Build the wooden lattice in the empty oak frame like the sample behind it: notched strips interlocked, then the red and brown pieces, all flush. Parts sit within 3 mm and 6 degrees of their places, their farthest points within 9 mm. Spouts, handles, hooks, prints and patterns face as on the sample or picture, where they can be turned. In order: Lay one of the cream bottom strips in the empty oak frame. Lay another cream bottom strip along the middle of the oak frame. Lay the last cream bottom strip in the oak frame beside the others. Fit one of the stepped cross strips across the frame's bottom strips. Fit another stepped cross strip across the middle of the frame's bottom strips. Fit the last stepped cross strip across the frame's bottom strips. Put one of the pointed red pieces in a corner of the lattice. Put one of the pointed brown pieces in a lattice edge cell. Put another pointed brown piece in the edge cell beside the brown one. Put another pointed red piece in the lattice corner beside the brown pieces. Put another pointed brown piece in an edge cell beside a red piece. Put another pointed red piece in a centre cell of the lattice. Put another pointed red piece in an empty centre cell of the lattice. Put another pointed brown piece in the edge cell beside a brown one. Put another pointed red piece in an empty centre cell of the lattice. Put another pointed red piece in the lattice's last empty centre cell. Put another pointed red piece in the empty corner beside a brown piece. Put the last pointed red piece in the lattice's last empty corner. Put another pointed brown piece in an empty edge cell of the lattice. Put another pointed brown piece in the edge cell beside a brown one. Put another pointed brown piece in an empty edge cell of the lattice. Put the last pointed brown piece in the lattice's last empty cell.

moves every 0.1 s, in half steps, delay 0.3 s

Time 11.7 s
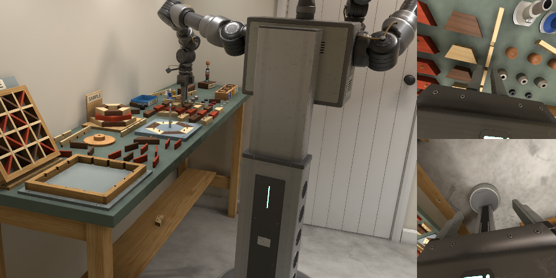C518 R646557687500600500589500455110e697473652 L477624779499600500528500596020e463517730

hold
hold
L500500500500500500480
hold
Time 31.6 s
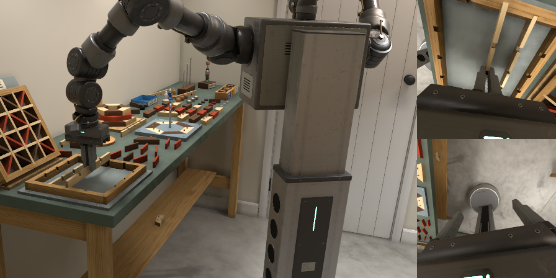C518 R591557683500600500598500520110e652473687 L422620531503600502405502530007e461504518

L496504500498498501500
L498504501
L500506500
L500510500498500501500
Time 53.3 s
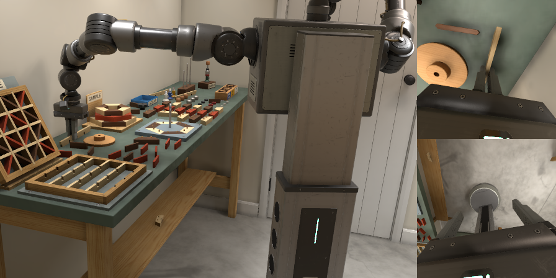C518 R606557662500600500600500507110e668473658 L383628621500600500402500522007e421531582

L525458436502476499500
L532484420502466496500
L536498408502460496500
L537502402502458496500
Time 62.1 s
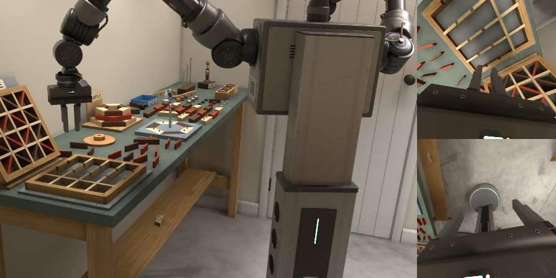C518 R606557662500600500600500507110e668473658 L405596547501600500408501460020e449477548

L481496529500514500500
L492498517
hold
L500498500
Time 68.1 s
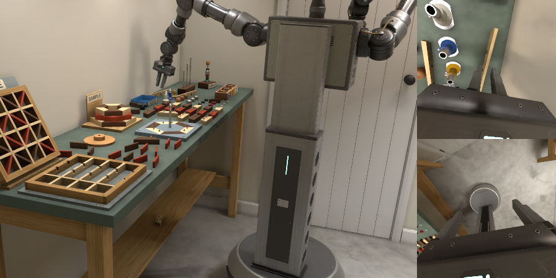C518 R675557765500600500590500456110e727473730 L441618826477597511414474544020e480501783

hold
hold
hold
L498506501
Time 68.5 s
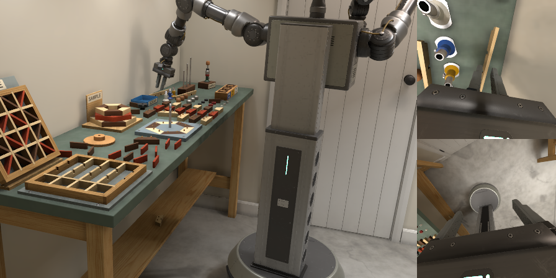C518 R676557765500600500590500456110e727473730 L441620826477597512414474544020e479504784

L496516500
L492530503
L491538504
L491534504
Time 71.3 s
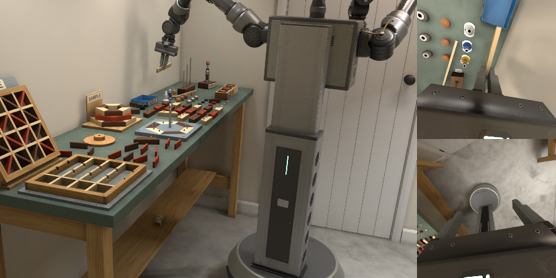C518 R676557765500600500590500456110e727473730 L447591814482598507404481521007e487480771

L525500436500462488500
L525500436500462488500
L525500439498464489500
L525500443498464489500
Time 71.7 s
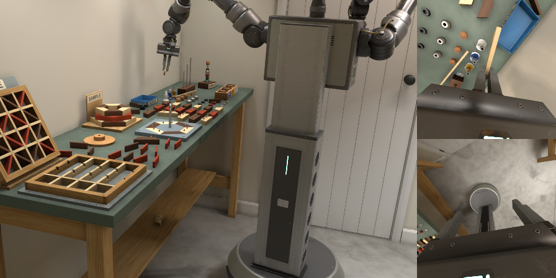C518 R676557765500600500590500456110e727473731 L452591801488599503401488494007e486477762

L524498449501464490500
L518498458501466490500
L513500465499472491500
L512502471498484494500
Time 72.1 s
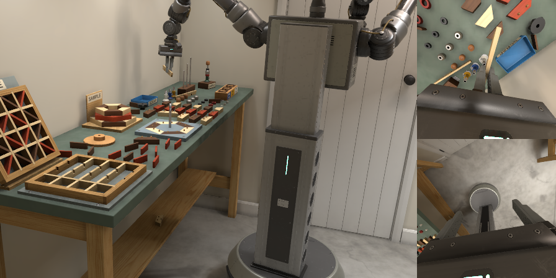C518 R676557765500600500590500456110e727473731 L457591789495600500405496469007e486475753

L510502475499494498500
L506500484
hold
hold
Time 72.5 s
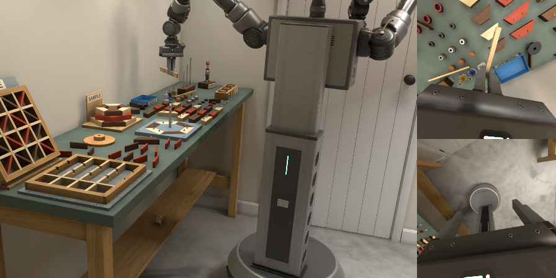C518 R675557765500600500590500456110e727473730 L460591782500600500411500454007e485474747

hold
hold
B496500506
B489500516
B481500529
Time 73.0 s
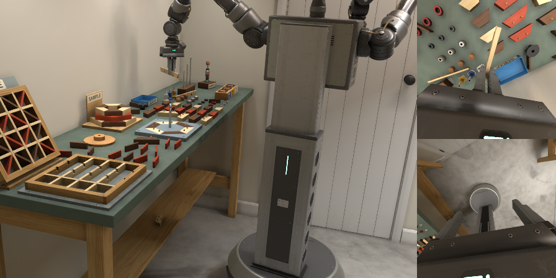C518 R676557765500600500590500456110e727473730 L461591780500600500411500453007e486474745

L495500492 B474499540
R493496493 L493500490 B468498551
B462498558
B457497564
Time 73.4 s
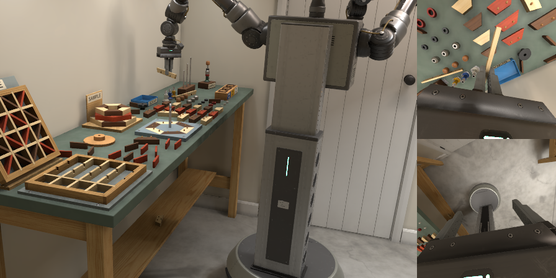C518 R672558765500600500591500459110e724473731 L456591771500600499413499450007e482474737

R502500499 L502498496 B453497569
L501498494503498501500 B451497574
Le502498503 B448496577
B448496579
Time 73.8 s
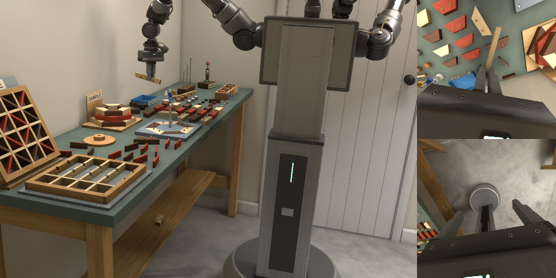C518 R652557759500600500597500476110e710473736 L438592728500600499423500436007e471474699

B449496575
B451496572
L504496502498500501500 B453497568
B457497562
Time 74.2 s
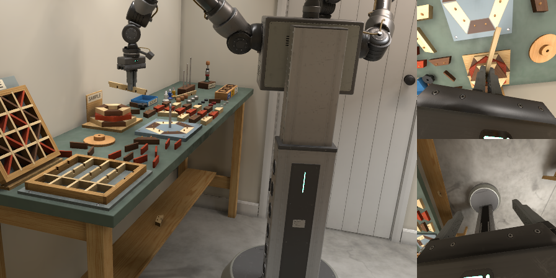C518 R628557747500600500600500499110e690473738 L428592666500600501441501419007e467473646

R503500501 B463498556
L501500502 B469498547
L500500507 B475498536
R502502506 B482499526
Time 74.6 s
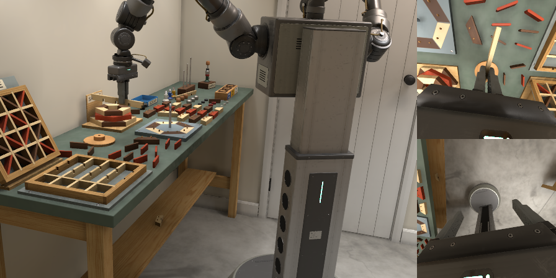C518 R610557731500600500598500520110e672473735 L431591610500600500459500409007e473473599

R503502505 B490499514
R504502507 L501498509499502498500
hold
hold
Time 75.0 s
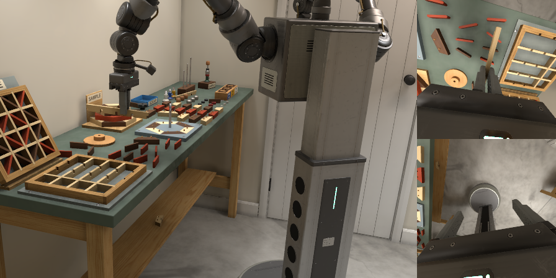C518 R602557720500600500595500531110e663473732 L438592579500600500470500404007e481473574

hold
hold
hold
hold
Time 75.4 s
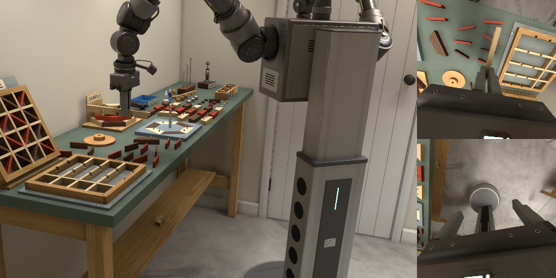C518 R602558720500600500595500532110e663473732 L439591579501600500470500405007e481473573

hold
L494512475502500499500
L489526445
L481538419504500500500
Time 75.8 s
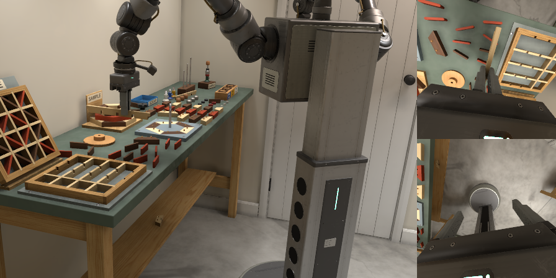C518 R602557719500600500595500532110e662473732 L439591578501600500470500404007e481473572

L478542407506500498500
L479544404506500498500
L478544407504500500500
L478544407504500500500
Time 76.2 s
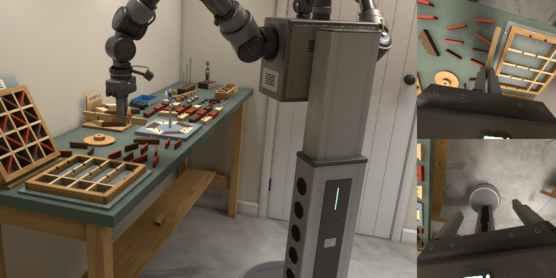C518 R602557720500600500595500532110e662473732 L437596569501600502470502405007e480478568

L480544406504500500500
L481542412504500500500
L483538425504500500500
L485538443
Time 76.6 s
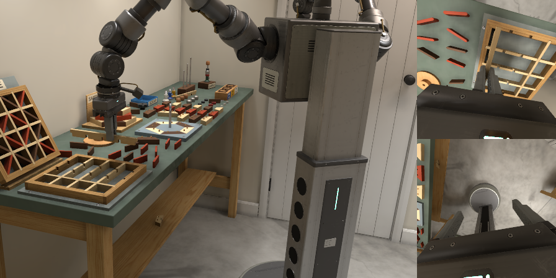C518 R602557720500600500595500532110e662473732 L433605550503600507470507405007e477490560

L491538460
L496534479
L498526489
L500516496
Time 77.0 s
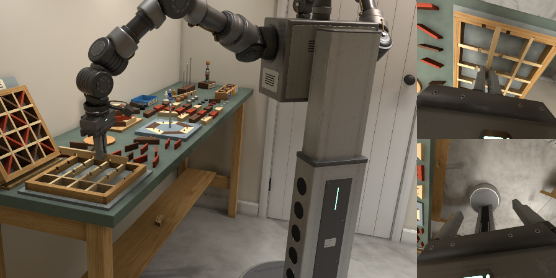C518 R602557719500600500595500532110e662473732 L429614534503599510470511405007e474503555

hold
hold
hold
hold
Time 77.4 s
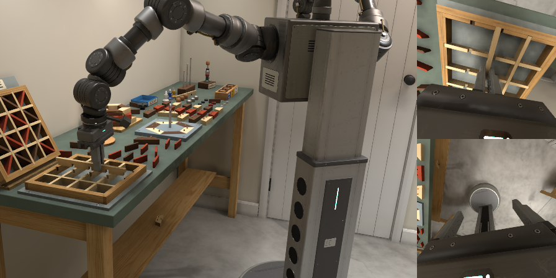C518 R602557720500600500595500532110e662473732 L428619531503599510470510405007e472509553

hold
L500500500
L500504500503500498500
L500508500506500498500
L500512500
L500512500502500499500
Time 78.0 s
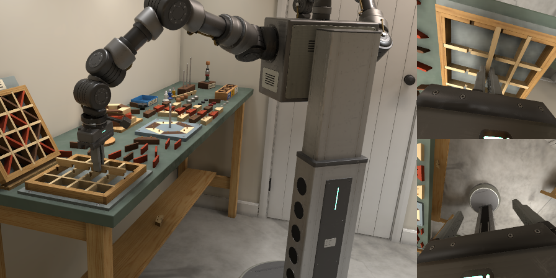C518 R602557720500600500595500532110e662473732 L428620531503599510470510405007e472509553

L501512502
L500514500
L500516500
L499516498
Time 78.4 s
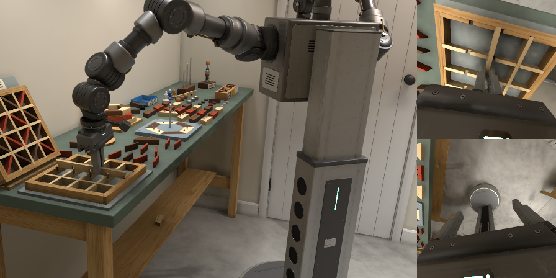C518 R602557720500600500595500532110e662473732 L428621531504599513471513405007e472511552

L497516495
L496512491
L494508487
L495506484
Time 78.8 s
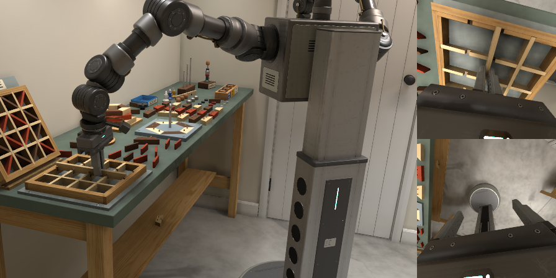C518 R602557720500600500595500532110e662473732 L428623531505599513471513405007e471513552

L493506481497500502500
L491508479493500504500
L494510483489502505500
L494512487484502505500
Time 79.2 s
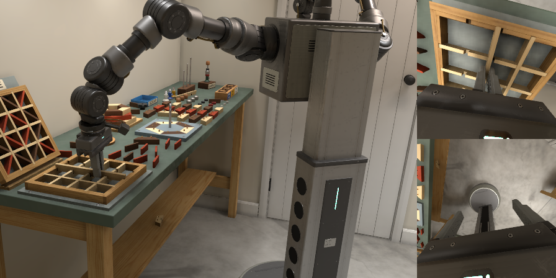C518 R602558720500600500595500532110e662473732 L428623530505599514471515405007e471515552

L497512492484500505500
L498516497489500505500
L499516498493500504500
L500516500
